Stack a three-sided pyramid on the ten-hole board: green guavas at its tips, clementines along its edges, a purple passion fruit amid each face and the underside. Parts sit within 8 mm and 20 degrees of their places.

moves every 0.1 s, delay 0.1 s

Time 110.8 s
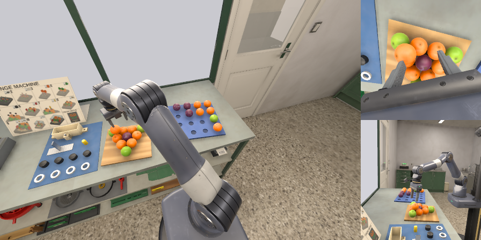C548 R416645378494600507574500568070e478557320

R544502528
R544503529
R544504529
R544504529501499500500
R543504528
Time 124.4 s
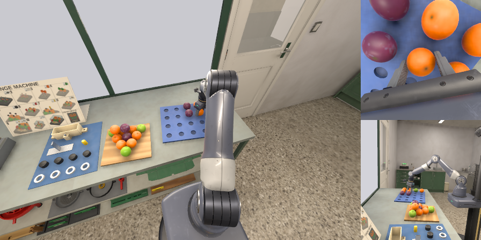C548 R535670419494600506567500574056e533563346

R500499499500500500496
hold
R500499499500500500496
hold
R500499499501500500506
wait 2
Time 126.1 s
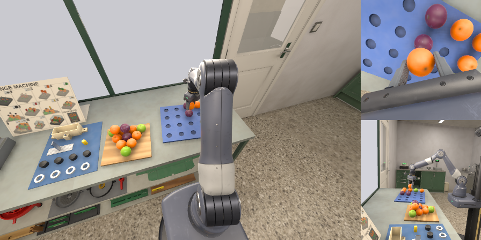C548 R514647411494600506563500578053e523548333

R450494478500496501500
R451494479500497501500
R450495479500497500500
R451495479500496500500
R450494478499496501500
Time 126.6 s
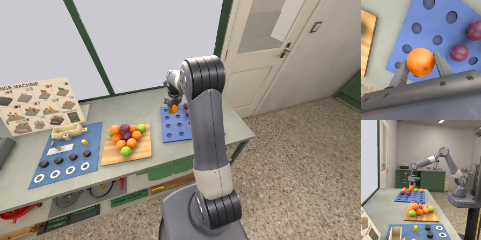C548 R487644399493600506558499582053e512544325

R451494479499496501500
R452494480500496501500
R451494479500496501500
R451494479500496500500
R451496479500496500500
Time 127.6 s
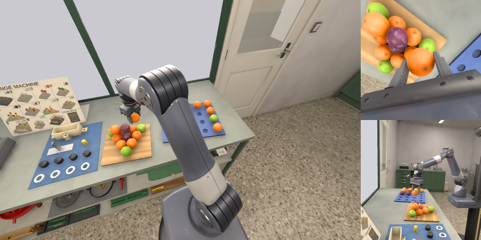C548 R435641378492600504546500589053e490547317

hold
hold
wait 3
R503498500
hold
hold
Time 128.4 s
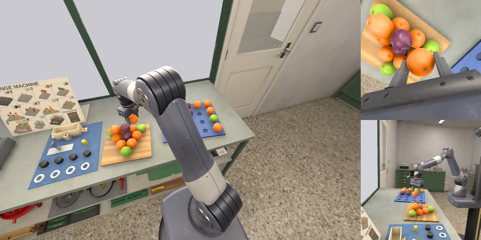C548 R434642378492600504545500589053e489547317

hold
R501508498
R501518497500500499500
R501526497
R501528498
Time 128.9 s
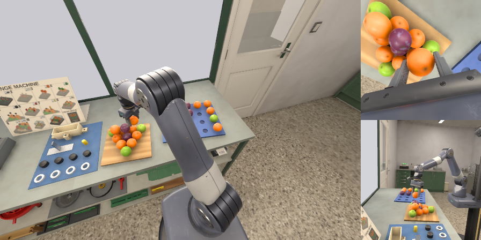C548 R434646377492600504545500589053e488549318

R501523499
R501516499
R501509499
R501503499500500500513
R501500499
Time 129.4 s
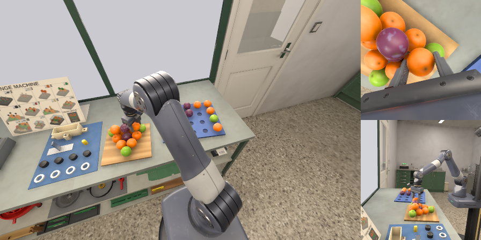C548 R434658377493600504545500589053e485553321

R501499500
hold
hold
hold
R502492499
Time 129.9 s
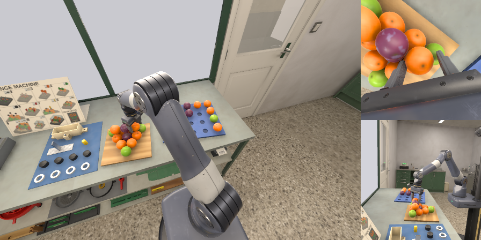C548 R434658377493600504545500589066e485553321

R504483499
R511474502500502500500
R520470506500504500504
R534477513500508500500
R545488519500511500500
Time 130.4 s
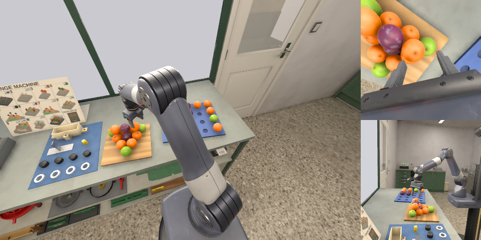C548 R440647379493600504549500587070e489548319

R550497522500512500500
R551501523500512500500
R550504523500512500500
R550505524501512500500
R551506523501512500500
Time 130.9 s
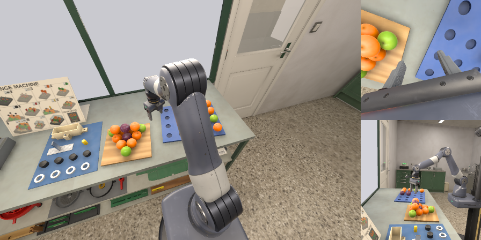C548 R466647392494600506568500573070e502545322

R551506523500512500500
R550505523500512500500
R549505522500511500500
R550506523500512499500
R549506523501512499500
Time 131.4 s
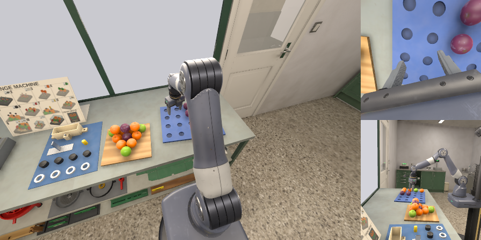C548 R494650404495600507583501556070e513547329

R548508521501512500500
R543508519500510500500
R531509514500507500500
R518508508500505500500
R507504502
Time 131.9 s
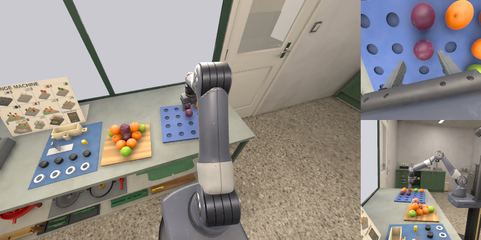C548 R515655414496600508592501540070e522552337

hold
hold
hold
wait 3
R499500499
hold
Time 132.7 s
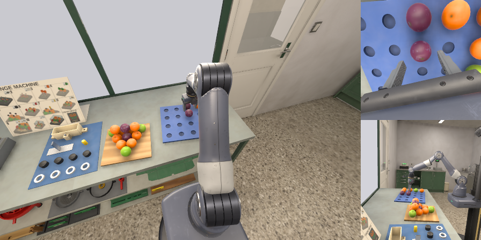C548 R516656415496600508592501539070e523553338

hold
hold
R500507499501500500496
R500516500
R500524502500501499500
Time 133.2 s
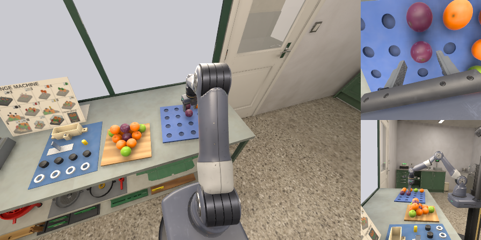C548 R516659415496600508592500539066e523554339

R500528503500501499496
R499523502
R500513500501500501496
R500505499
R501501499500500500496
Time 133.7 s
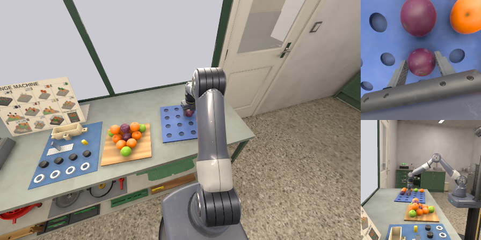C548 R515670416497600509592500538058e522560344

hold
R500499499500500500496
R500499499
R500499499500500500496
hold
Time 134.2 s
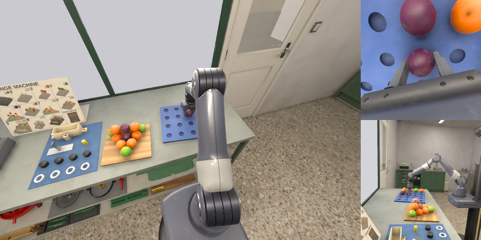C548 R515670416497600508592500538054e522560344

R500499499500500500496
R501498500
R501492500
R500484499
R497471496500500500506
R492461494
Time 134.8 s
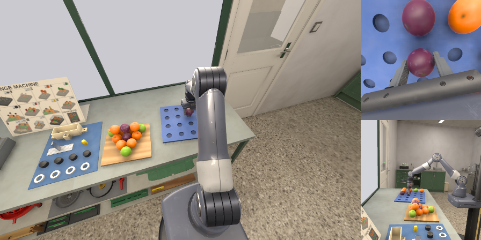C548 R515665416497600508592500538053e522559343

R481461488
R469467482
R461477477
R457485475
R456491475
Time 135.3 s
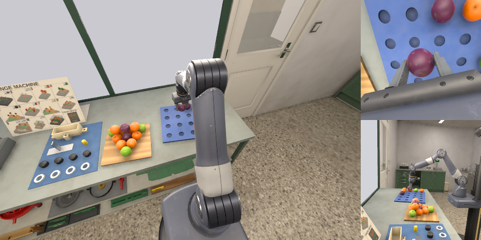C548 R500648408497600508592499538053e517548332

R455493474
R455495473
R455495473
R455495474
R455495474
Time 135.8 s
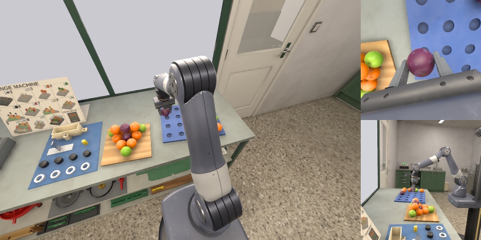C548 R475645394497600508592499538053e507543323

R457495474
R457495475500500501500
R455495474
R456496474
R455496474
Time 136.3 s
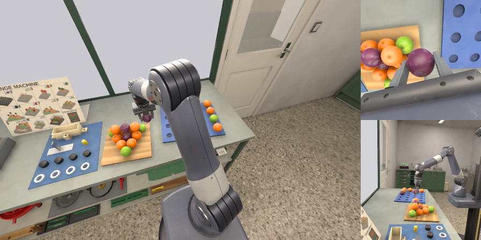C548 R450643380497600509592499538053e497543316

R456495475
R456495474
R456496474
R458498476
R463500478
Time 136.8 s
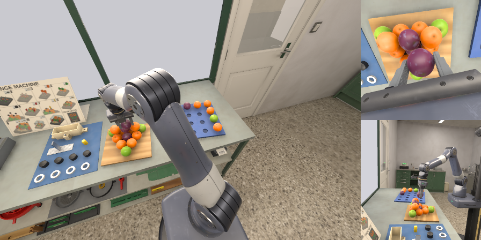C548 R423641365497600509592499538053e483547310

R474503484
R485504491
R494502496
hold
hold
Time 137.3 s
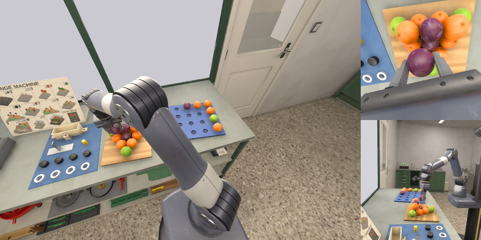C548 R414643360497600509592500538053e478549309

R502499500500501500500
hold
R502504500
R502512500
R501521500499500501500
R501526500
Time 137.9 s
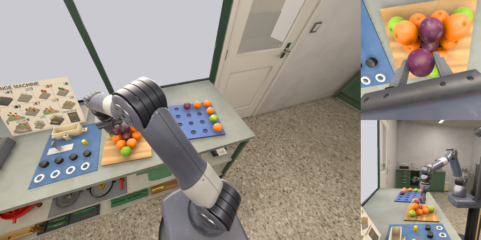C548 R415647360497600508593500537053e478550310

R501525500
R501519499
R501511499
R501506500
R501502500500501500514
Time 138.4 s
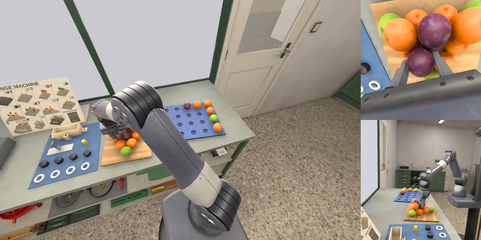C548 R415658360496600508593500538053e475554312

hold
hold
hold
hold
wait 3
R503499500
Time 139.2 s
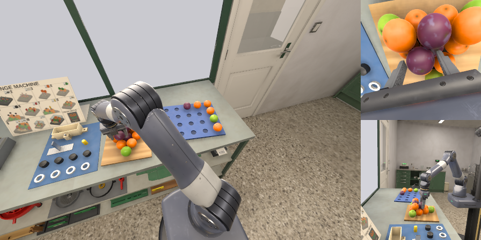C548 R415658360497600508593500537067e474555313

hold
hold
hold
R501492499
R503483499
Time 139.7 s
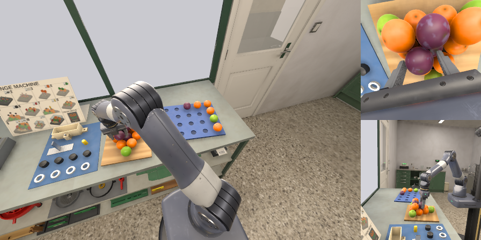C548 R415658360497600508593500537067e475554313

R509474502500498500500
R517470508500497500503
R529476518500496500500
R539485527500494500500
R543494531500493500500
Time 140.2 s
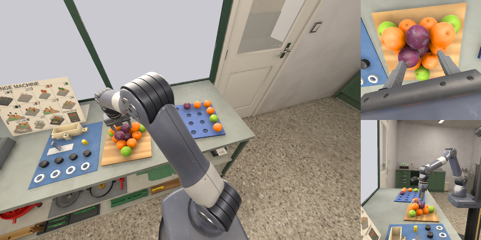C548 R424645366496600507591500542070e482548312

R545498532501493500500
R545501532501493500500
R545502532500494499500
R544502533500494499500
R544502533501493500500
